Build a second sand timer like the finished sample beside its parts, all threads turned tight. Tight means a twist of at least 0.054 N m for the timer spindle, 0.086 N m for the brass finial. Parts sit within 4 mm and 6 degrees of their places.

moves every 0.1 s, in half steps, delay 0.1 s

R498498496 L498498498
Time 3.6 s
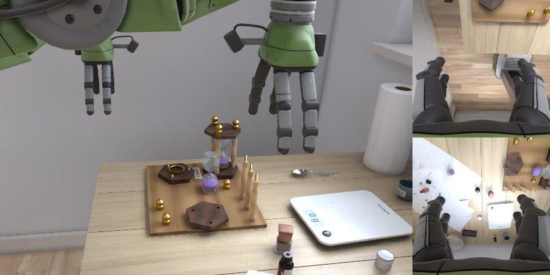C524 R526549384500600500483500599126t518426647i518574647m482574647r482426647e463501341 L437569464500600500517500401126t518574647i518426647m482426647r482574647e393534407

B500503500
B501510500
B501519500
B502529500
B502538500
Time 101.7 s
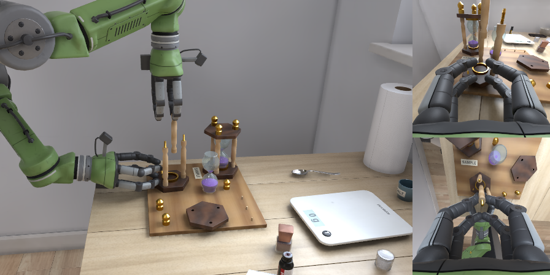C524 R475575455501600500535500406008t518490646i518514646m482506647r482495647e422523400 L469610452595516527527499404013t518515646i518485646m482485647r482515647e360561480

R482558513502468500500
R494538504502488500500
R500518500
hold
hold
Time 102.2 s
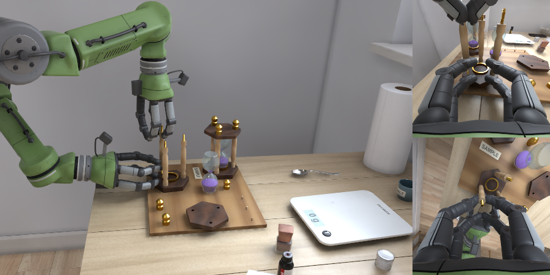C524 R469588459500600500560500420008t518490646i518514646m482506647r482495647e420529400 L469610452595517527527499404013t518515646i518485646m482485646r482515646e360561480

hold
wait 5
R502502498
R504502498 Lm500498502
hold
R502500500
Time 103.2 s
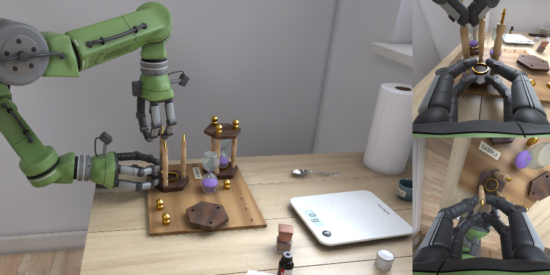C524 R469588459500600500560500420008t518490646i518514646m482506647r482495647e420529400 L469610452595517527527499404013t518515646i518485646m482485647r482515647e360561480

hold
hold
Lm500497501
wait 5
Rt500509496i500483493
hold
Lm500496500r500500501
hold
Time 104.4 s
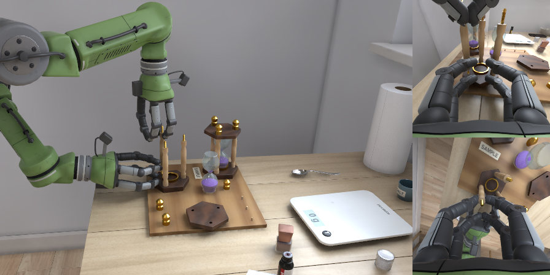C524 R469588459500600500560500420008t518490646i518513646m482506647r482495647e420529400 L469610452595516527527499404013t518515646i518485646m482485647r482515647e360561480

R500504498
hold
R500506498 Lm500497501
R500510498 Lr500501500
R500512498 Lm500498501
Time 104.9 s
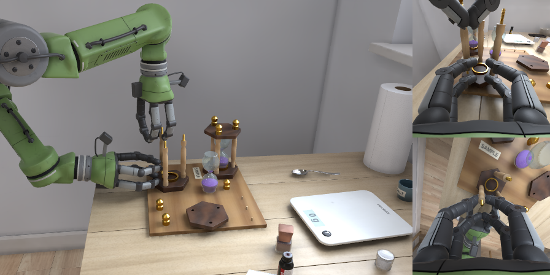C524 R469589458500600500560500420008t518490646i518513646m482506647r482495647e420529400 L469610452595516527527499404013t518515646i518485646m482484646r482514647e360561480

R502510500
R502508502
Lr500501500
R500502500 Lm500498502
hold
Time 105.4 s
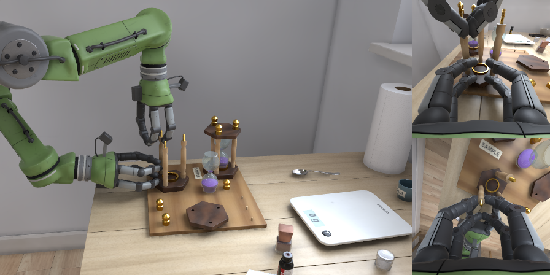C524 R469591459500600500560500420008t518489646i518512646m482506647r482495647e420530400 L469610452595516527527499404013t518515646i518485646m482485647r482515647e360561480

Lr500501500
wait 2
R500502502500516500500
R498502506500538500500
R498502510500566500500
R498502514500592500500
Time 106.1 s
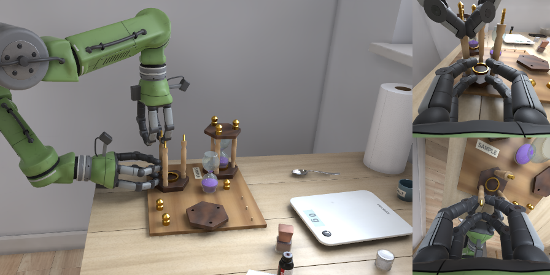C524 R469591459500600500544500410007t518489646i518512646m482506647r482495647e420531401 L469610452595516527527499404013t518515646i518485646m482485647r482515646e360561480

R501502516500604500500
R503502516500608502500 Lm500498500
R507502516500608502500
R511502516500608500500
R512502512500608500500
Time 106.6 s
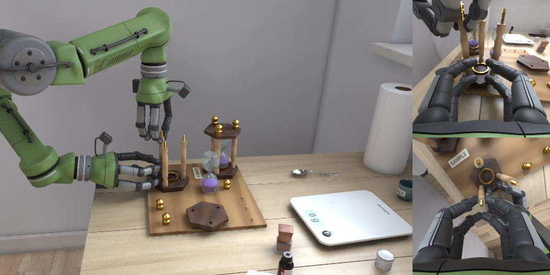C524 R469591464500600500450500413007t518489646i518513646m482506647r482495647e422535404 L469610452595516527527499404013t518515646i518485646m482485647r482515646e360561480

R514500510500608500500 Lm500498501
R518502507500608500500
R518502503500608500500 Lr500501501
R518500499500608500500
R518502497500606500500
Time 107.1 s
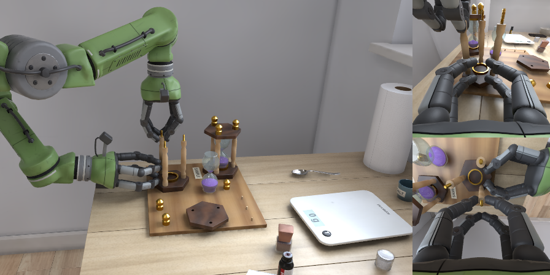C524 R473591466500600500400500496007t518489646i518513646m482506647r482495647e425537407 L469610453595516527527499404013t518515646i518485646m482485647r482515646e360561480

R516502495502588500500 Lr500502501
R512502494502566500500i500487495m500485493r500515493 Lm500499501
R506500496500540500500t500504499i500494498m500493497r500507497
R504502498500516500500t500499500i500501500m500501500r500499500
R500502500500488500500t500499500m500501500
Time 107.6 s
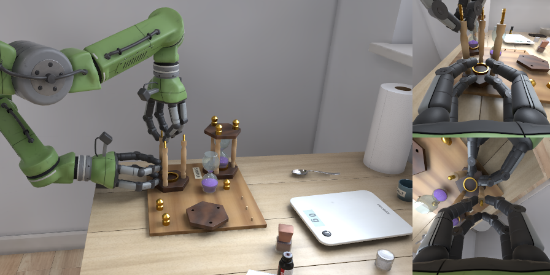C524 R475591465500600500416500554008t518489646i518513646m482506647r482495647e426539407 L469610452595516527527499404013t518515646i518485646m482485647r482515647e360561480

R496502502500462500500t500498500i500501500m500501500r500498500e496488500 Le500502500
R490500504500432500500t500498500i500502500m500502500r500498500
R486500502500408500500t500495500i500504500m500505500r500496500
R484500501500396500500t500494500i500507500m500510500r500489500 Lm500498500
R484498499500392500500t500497500i500504500
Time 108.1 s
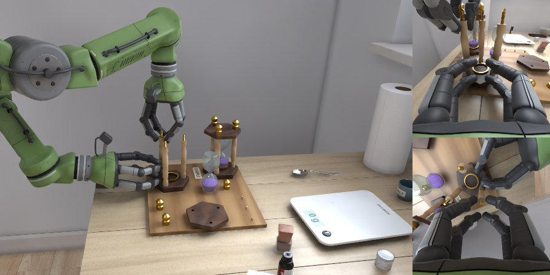C524 R473591466500600500400500502017t518484647i518517646m482511647r482491647e424536407 L469610452595516527527499404013t518515646i518485646m482485647r482515647e360561480

R486500494500390500500i500501500
R488500490500390500500i500498500m500502499
R490500488500392500500 Lr500502500
R490500486500392500500
R493500484500390502500
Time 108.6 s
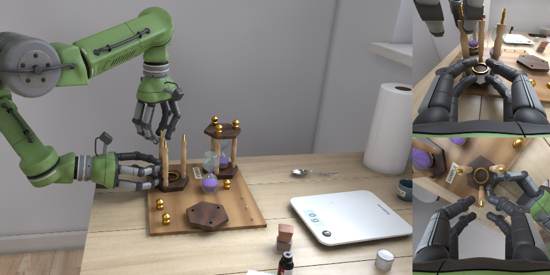C524 R470591464500600500437500422021t518482647i518519646m482518646r482482647e422535404 L469610452595516527527499404013t518515646i518485646m482485646r482515647e360561480

R497500484500390502500 Lm500498501r500501500
R501500482500392500500
R503500482500394500500t500502500i500499500m500499500r500503499e494480488 Le498502500
R504500486500410500500t500505500i500496500m500496500r500506499
R504500492500434500500t500505500
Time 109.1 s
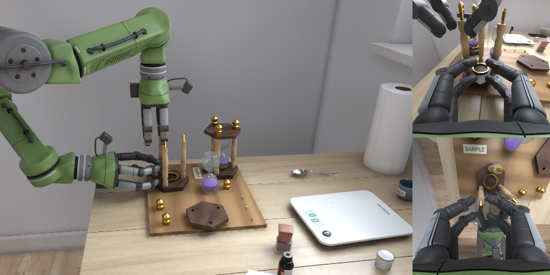C524 R469591460500600500532500405020t518483647i518518646m482518646r482482647e420532401 L469610452595517527527499404013t518515646i518485646m482485646r482516646e360561480

R504502496500464500500t500505500i500496500m500496500r500505500 Lm500498502
R504500498500486500500t500505500i500496500m500496500r500504500
Rt500499500i500496500m500496500r500504500 Lr500500501
Ri500501500m500496500r500505500
Rt500499499i500501500m500496500r500505500 Lm500497501
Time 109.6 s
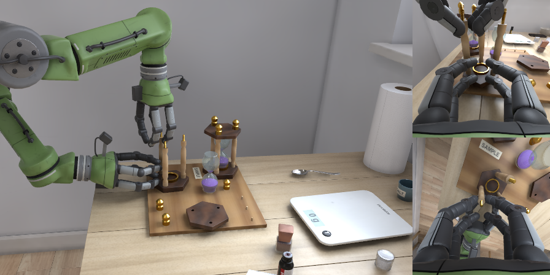C524 R469591459500600500561500421011t518487647i518514647m482511646r482490646e420530400 L469610453595517527527499404013t518515646i518485646m482486647r482516647e360561480

Rm500496500r500505500
Rm500496500 Lm500497501
Rm500495500
Rt500504499i500494498m500495498r500506498 Lm500497501
Rt500509497i500488495m500489494r500512494
Rt500512495i500483493m500484491r500518491 Lm500496501
Lr500500499
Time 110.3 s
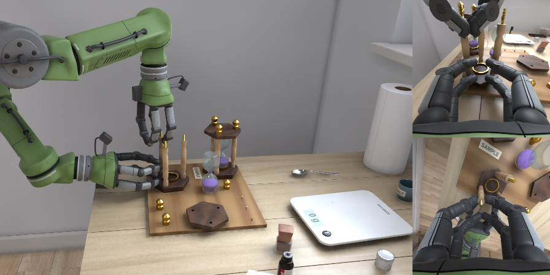C524 R469591459500600500560500420008t518488646i518512646m482506646r482496646e420530400 L469610452595516527527499404013t518515646i518485646m482485647r482515647e360561480

hold
R500500502500514500500
R498500504500534500500
R498500506500560500500 Lr500499500
R496500512500588500500
R498500514500602500500
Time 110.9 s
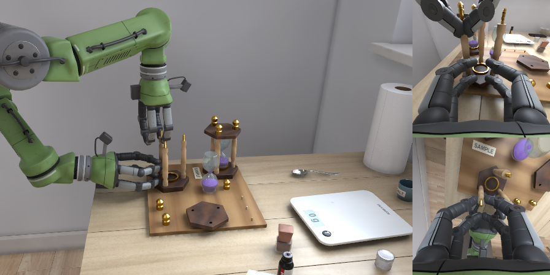C524 R469591459500600500539500408008t518488646i518512646m482506646r482496646e420531400 L469610452595516527527499404013t518515646i518485646m482485646r482515646e360561480

R501500516500606500500
R505500516500608500500
R508500514500610500500
R512500512500608500500
R512500510500608500500 Lr500500501
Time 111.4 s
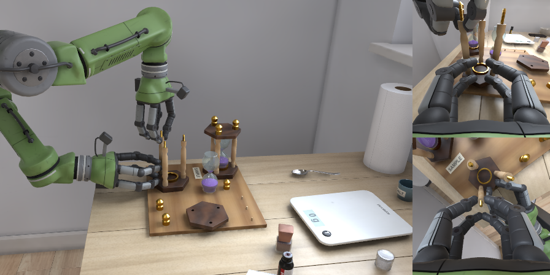C524 R469591463500600500445500417008t518488646i518512646m482506646r482496646e421535404 L469610452595517527527499404013t518515646i518485646m482485647r482515646e360561480

R514500508500608500500
R516500503500608500500
R518500501500608500500
R518500497500608500500
R514500496500592500500 Lr500501500
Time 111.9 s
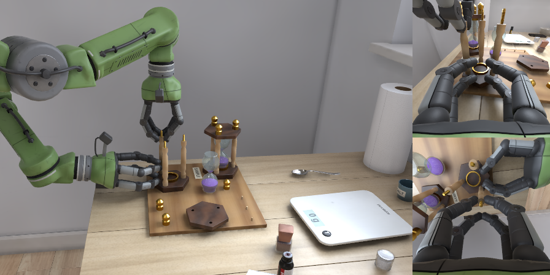C524 R473591465500600500400500502008t518488646i518512646m482506646r482496646e425537407 L469610452595516527527499404013t518515646i518485646m482485647r482514647e360561480

R512500496500570500500m500485493r500515492
R508500496500544500500t500505498i500493497m500493497r500508496
R504500496500522500500t500499500i500500501m500500501r500500501
R500500498500494500500i500501500m500501500r500499500 Lr500502500
R496500502500468500500t500498500i500501500m500501500r500498500
